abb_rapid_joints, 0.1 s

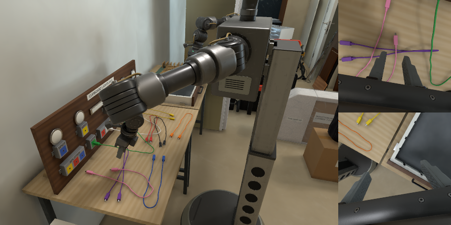R joints 89 78 -88 128 -77 0 90, 399 -413 1101, 17 19 -97, 77 -64 1, 101. L joints 77 60 -111 118 -51 -38 146, 456 381 943, 36 4 -93, 13 -99 1, 33. Torso joints 887. Base. Camera -36 1006 1572, 34 -80 -49, -92 -39 0
T_ROB_R: MoveAbsJ [89.2,78.2,-87.6,128.2,-76.7,0.4,90.1], vmax, fine, tool0;
T_ROB_R: g_MoveTo 100.6;
T_ROB_L: MoveAbsJ [77.3,60.1,-110.9,117.9,-51.2,-37.8,145.7], vmax, fine, tool0;
T_ROB_L: g_MoveTo 32.6;
Set_torso [887.2];
Set_base [0.0,0.0,0.0];

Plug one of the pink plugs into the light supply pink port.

T_ROB_R: MoveAbsJ [89.3,78.2,-87.6,128.4,-76.8,0.4,90.4], vmax, fine, tool0;
T_ROB_L: MoveAbsJ [77.2,54.0,-110.8,111.7,-55.5,-37.5,160.4], vmax, fine, tool0;
